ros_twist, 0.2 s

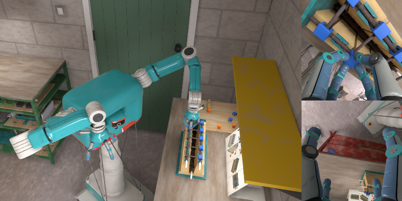R 322 -266 369, 0 1 -100, 0 100 1, 126, tips 0 -73 123, 72 0 123, 0 72 123, -72 0 123. L 407 309 167, 0 0 -100, 84 55 0, 16, tips 0 13 123, 15 0 123, 0 -16 123, -15 0 122. Base. Camera 1027 -716 1287, -53 58 -62, 73 69 1

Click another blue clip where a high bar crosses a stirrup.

right_twist: {linear: {x: 0.000, y: 0.000, z: 0.000}, angular: {x: 0.00, y: 0.00, z: 0.00}}
right_gripper: {position: 0.126}
right_thumb: {thumb_x: 0.000, thumb_y: 0.000, thumb_z: 0.000}
right_index: {index_x: 0.000, index_y: 0.000, index_z: 0.000}
right_middle: {middle_x: 0.000, middle_y: 0.000, middle_z: 0.000}
right_ring: {ring_x: 0.000, ring_y: 0.000, ring_z: 0.000}
left_twist: {linear: {x: -0.001, y: 0.004, z: -0.057}, angular: {x: 0.04, y: 0.00, z: 0.00}}
left_gripper: {position: 0.001}
left_thumb: {thumb_x: 0.000, thumb_y: 0.000, thumb_z: 0.000}
left_index: {index_x: 0.000, index_y: 0.000, index_z: 0.000}
left_middle: {middle_x: 0.000, middle_y: 0.000, middle_z: 0.000}
left_ring: {ring_x: 0.000, ring_y: 0.000, ring_z: 0.000}
cmd_vel: {linear: {x: 0.000, y: 0.000}, angular: {z: 0.00}}
